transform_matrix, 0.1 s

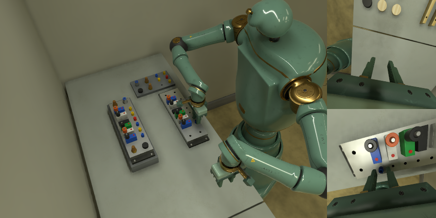R 378 -31 855, 0 0 -100, 11 -99 0, 27. L 424 367 982, 0 0 -100, 99 11 0, 36. Camera 722 759 1920, -15 -64 -75, -96 28 -5
right matrix: 0.994 0.109 0.000 0.378 0.109 -0.994 0.003 -0.031 0.000 -0.003 -1.000 0.855; gripper: 0.027
left matrix: -0.113 0.994 0.000 0.424 0.994 0.113 0.001 0.367 0.001 0.000 -1.000 0.982; gripper: 0.036

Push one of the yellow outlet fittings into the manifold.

right matrix: 0.994 0.109 -0.001 0.378 0.109 -0.994 0.003 -0.037 0.000 -0.003 -1.000 0.874
